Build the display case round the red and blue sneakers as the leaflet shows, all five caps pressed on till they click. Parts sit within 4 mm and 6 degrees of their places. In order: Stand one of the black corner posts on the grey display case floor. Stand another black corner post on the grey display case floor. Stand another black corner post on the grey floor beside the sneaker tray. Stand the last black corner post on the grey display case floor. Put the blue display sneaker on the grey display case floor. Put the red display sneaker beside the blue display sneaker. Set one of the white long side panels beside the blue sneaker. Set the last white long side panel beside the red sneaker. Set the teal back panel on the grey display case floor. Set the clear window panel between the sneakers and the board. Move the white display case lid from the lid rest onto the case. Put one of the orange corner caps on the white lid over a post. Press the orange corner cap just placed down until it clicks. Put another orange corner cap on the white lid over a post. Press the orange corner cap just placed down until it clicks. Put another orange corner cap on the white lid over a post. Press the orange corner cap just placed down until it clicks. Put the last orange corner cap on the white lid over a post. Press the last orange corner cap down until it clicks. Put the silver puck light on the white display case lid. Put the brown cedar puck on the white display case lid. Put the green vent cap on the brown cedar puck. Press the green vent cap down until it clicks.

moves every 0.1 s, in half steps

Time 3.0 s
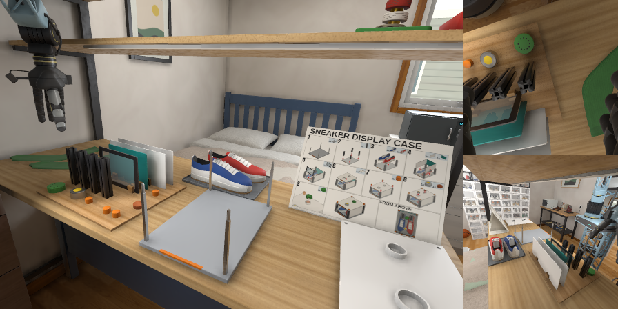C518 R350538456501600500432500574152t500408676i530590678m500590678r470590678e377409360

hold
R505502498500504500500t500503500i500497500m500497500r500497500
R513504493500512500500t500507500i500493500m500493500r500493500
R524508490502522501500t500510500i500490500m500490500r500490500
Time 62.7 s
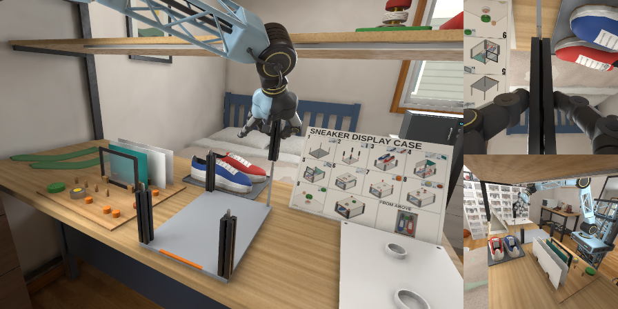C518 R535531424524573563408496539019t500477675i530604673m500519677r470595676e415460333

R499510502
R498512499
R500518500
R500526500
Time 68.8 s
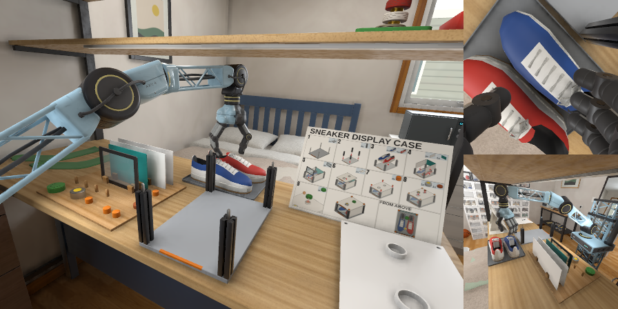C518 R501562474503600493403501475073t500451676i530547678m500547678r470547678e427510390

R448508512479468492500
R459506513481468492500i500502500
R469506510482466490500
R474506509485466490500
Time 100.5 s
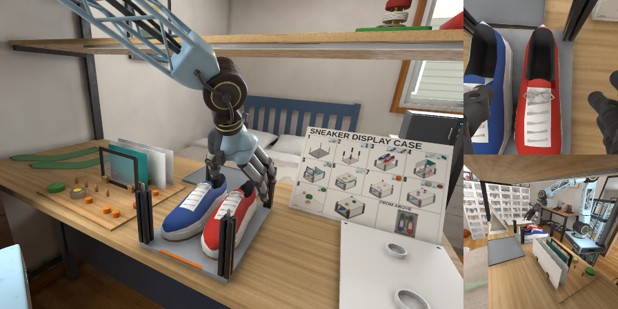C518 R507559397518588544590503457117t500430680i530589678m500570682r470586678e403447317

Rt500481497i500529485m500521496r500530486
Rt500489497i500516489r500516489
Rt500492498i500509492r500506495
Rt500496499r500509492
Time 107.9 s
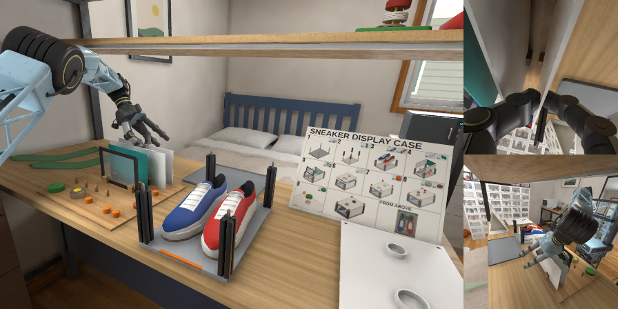C518 R415563480550578463541515590000t500489675i530619662m500509678r470619662e396492392

R497488493516500492500t500528484i500492506m500459473r500492506
R497484490525500488500i500492506r500492506
R494478488530500485500i500492505r500492505
R496464492525500486500i500492505r500492505
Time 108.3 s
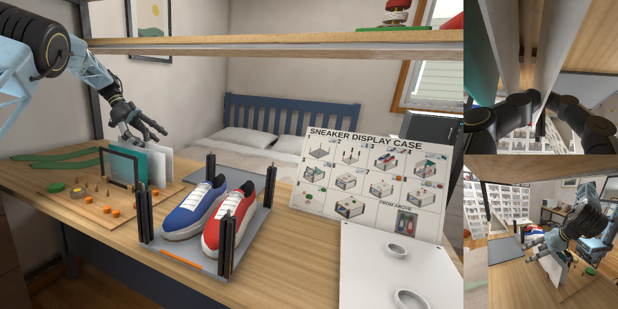C518 R415560479558578477542495591000t500490675i530609669m500509678r470609669e394483384

R498454503516496492500i500492505r500492505e495470469
R515464535507484497500i500492505r500492505
R532482566501472498500i500492504m500458472r500493504
R542504586498464499500
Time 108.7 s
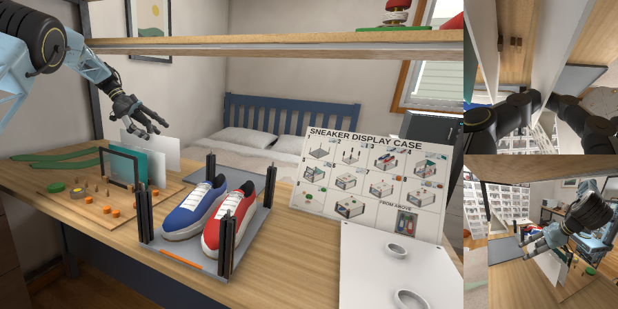C518 R419554488562577488530491595000t500490675i530599674m500509678r470600674e394481382

R551514587498460499500
R564518579501458498500i500496501
R573520571502458497500e540514506
R587516554502458497500
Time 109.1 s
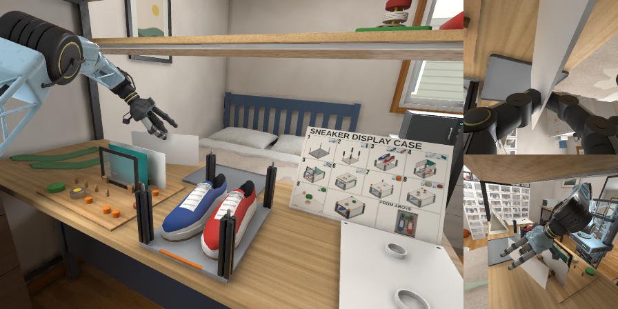C518 R430557502564577503506491599000t500490675i530595676m500509678r470599675e399486386

R600514538502460497500
R613506513505462496500
R616502491507466497500
R616492467507470497500e564452423
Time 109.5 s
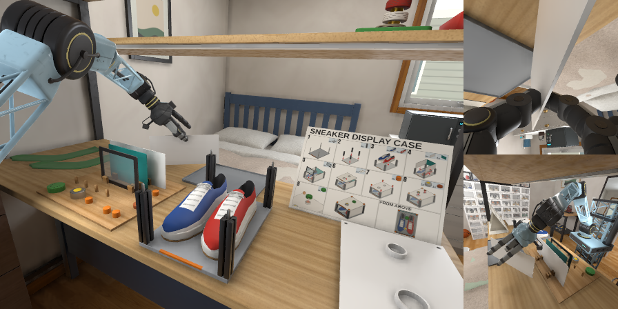C518 R454559506563575523477490597000t500490675i530594676m500509678r470599675e410483379

R611488451506472499500e559450412
R604482436504472501500e550446401
R594478425504472501500
R578470413506472502500e508436391
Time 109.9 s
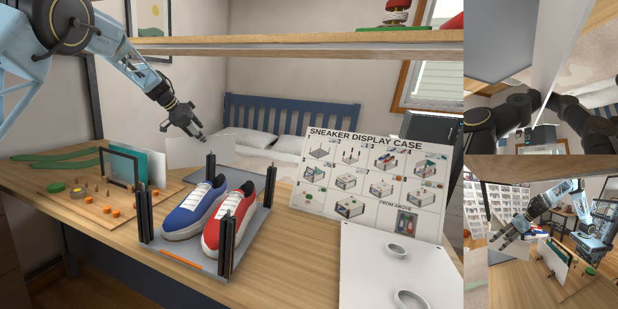C518 R472556495558574535461488591000t500490675i530594676m500509678r470599675e420472360

R563468407505470503500e480434393
R540462408502470504500e465438400
R522462413500470503500e465446407
R506462419499470504500e469456412
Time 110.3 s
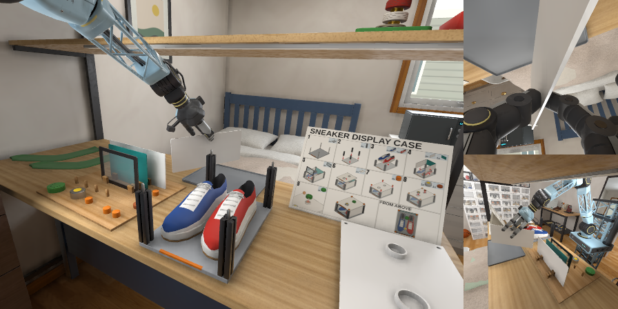C518 R481549475547574549441485579000t500490675i530594676m500509678r470599675e414460340

R493464427499472504500e470464420
R486466434499474504500e472472429
R480468437498474503500e472476436
R478468438497474505500e469478439
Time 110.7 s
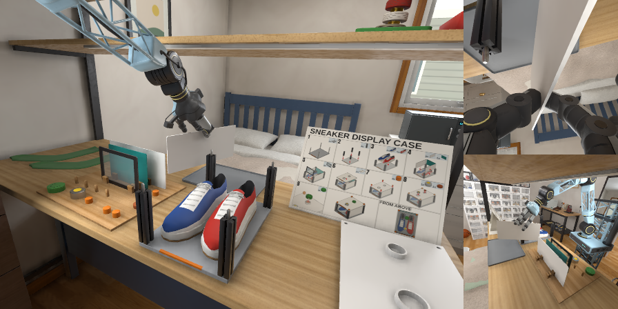C518 R478543462537574556429484568000t500490675i530594676m500509678r470599675e408453324

R473468437495474504500e463480445
R469466437495474504500e454482448
R468464434495476504500e443484453
R468462431495476504500e438484456
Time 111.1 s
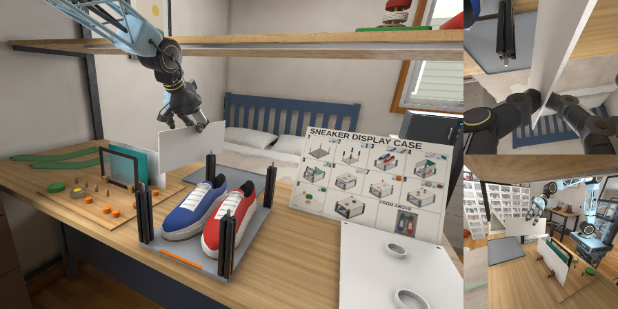C518 R472536449526577559418485555000t500490675i530594676m500509678r470599675e398449314

R469458422496474502500e429486458
R471452409496474499500
R480450400496478499500
R490450395497482498500
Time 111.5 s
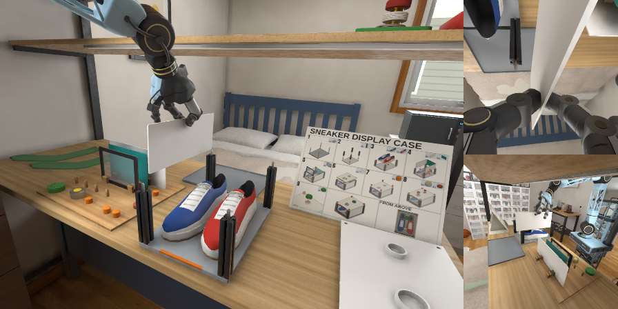C518 R467526429516578561409488540000t500490675i530594676m500509678r470599675e381447305

R502462399497486498500e438498464
R510478409498492496500
R512498435497496498500
R508516464
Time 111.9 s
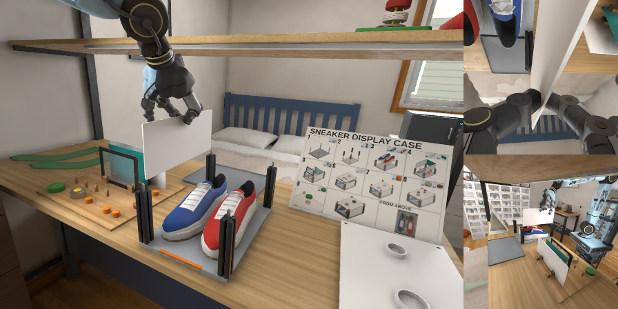C518 R468522412516578561407491536000t500490675i530594676m500509678r470599675e370447299

R502518487
R500512497
hold
hold
hold
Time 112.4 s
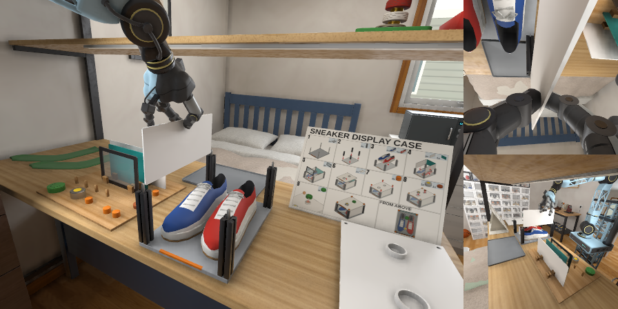C518 R469524411515578560407491536000t500490675i530594676m500509678r470599675e370447298

hold
R499500502
hold
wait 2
R500502503498498499500
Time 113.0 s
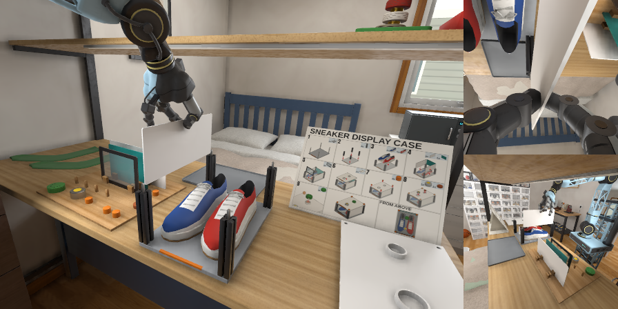C518 R468525412515578560407491536000t500490675i530594676m500509678r470599675e370447299

R501506506496498499500
hold
hold
R500504497
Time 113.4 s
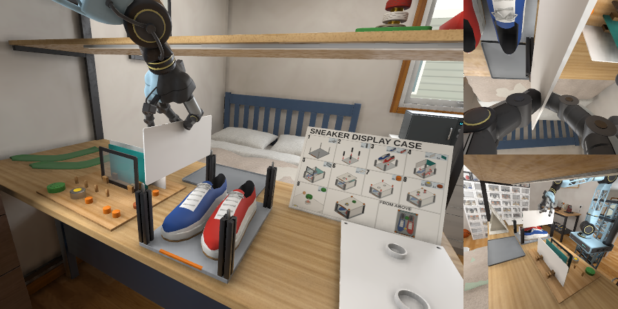C518 R468525412515579559407492535000t500490675i530594676m500509678r470599675e371446299

R501510498
R500512500
R500510500
R500506503
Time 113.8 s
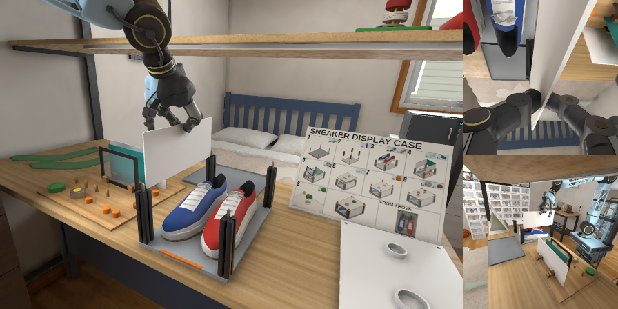C518 R468528412515579559407492535000t500490675i530594676m500509678r470599675e372446299

R504504505t500526485r500499500
R502508504501500498500
R502514501503500500500
R500514500503500500500t500525486r500497501
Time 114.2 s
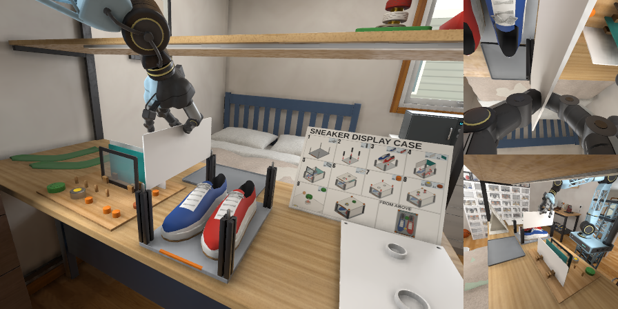C518 R468528412515579560407491535000t500491674i530594676m500509678r470598675e371446299

R502512501
R500510503501500498500
hold
hold
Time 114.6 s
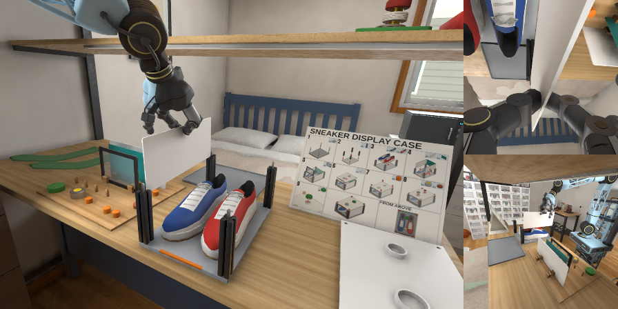C518 R468529411516578561407492535000t500491674i530594676m500509678r470595676e371446299

hold
R502494504
R502484504
R502478501
R500478497
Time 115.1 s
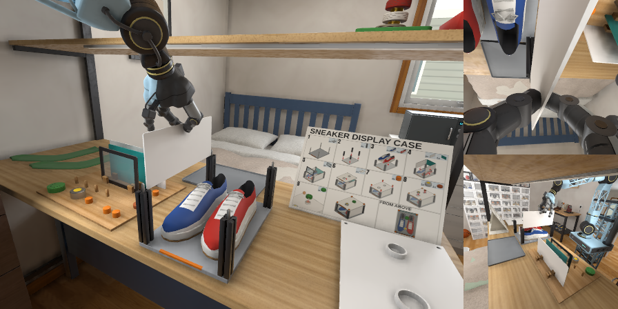C518 R468527412516578560407492535000t500491675i530594676m500509678r470595676e370447299

R498486496
hold
hold
hold
R502502501499500502500
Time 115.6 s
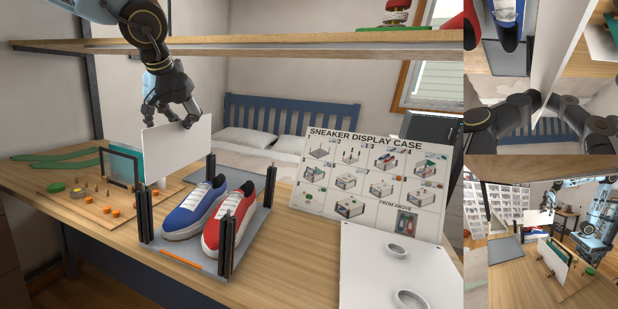C518 R468525411516578560407492535000t500491675i530594676m500509678r470595676e369447298

R503504502496500502500
R503506502496500502500
R500508503m500457471
R500510500
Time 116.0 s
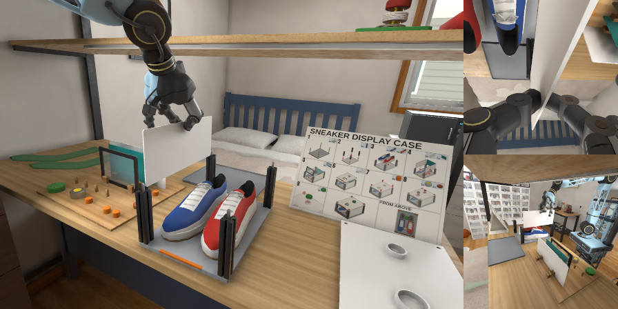C518 R469526412515579559407491535000t500490675i530594676m500509678r470595676e371446299

R502510501
R504506505
R503502510
R503502510
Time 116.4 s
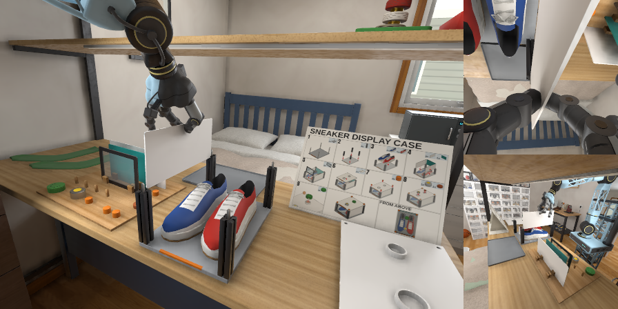C518 R469528412515579559407491535000t500490675i530594676m500509678r470595676e373446300

hold
R501502498
R498502496503500500500
R497504493504500498500
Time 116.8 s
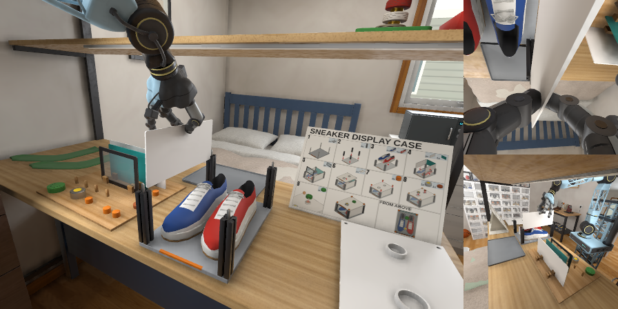C518 R469528413515579559407491535000t500490675i530594676m500509678r470595676e373446300

R496504492
R497502493
hold
hold
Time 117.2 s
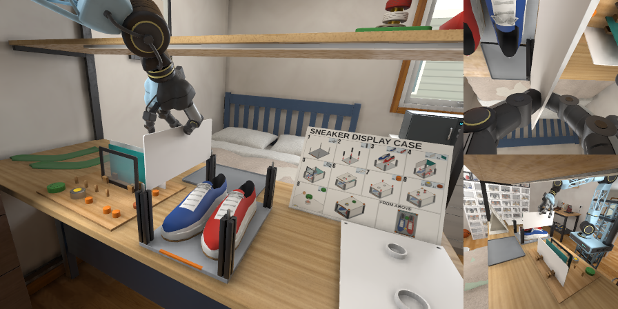C518 R469529412516578560407492535000t500490675i530594676m500509678r470595676e371446299

hold
R498524499
R498552499
R500578500
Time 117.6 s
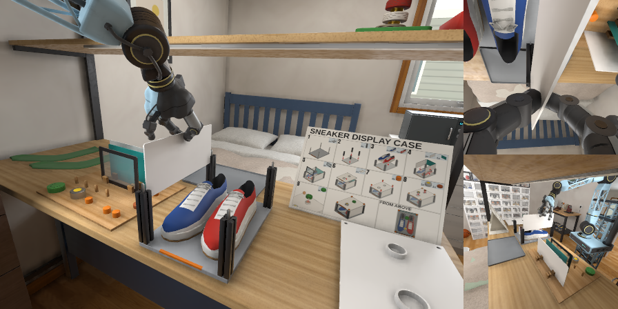C518 R469534412516578560407492535000t500490675i530594676m500509678r470595676e373446299

R500586500
R498592499503500500500
R500590497
R501580498
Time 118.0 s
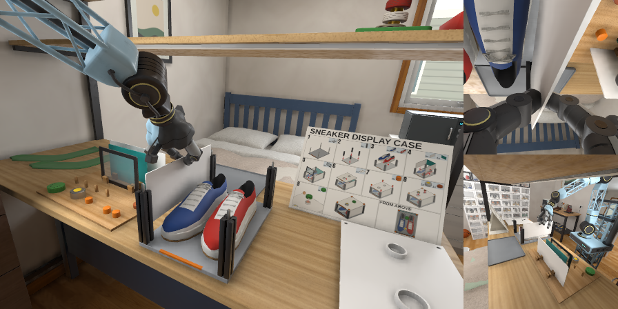C518 R469554412515578561407491535000t500490675i530594676m500509678r470595676e379446302

R500562500
R500542500
R500526500
R500512500
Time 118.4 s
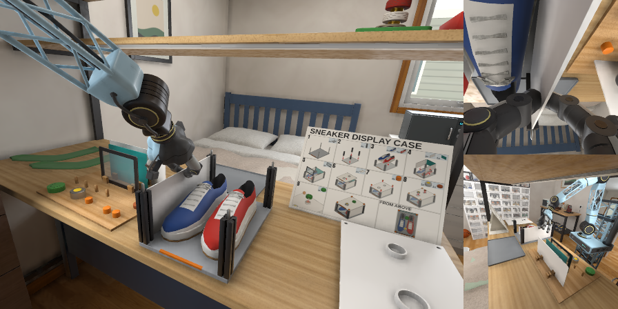C518 R468562412515578561407491535000t500490675i530594676m500509678r470595676e384447304

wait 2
Rt500513494m500476488
Rt500501500m500499500
Rt500499500m500501500
R500502500
Rt500499499
Ri500502499m500500499r500502499
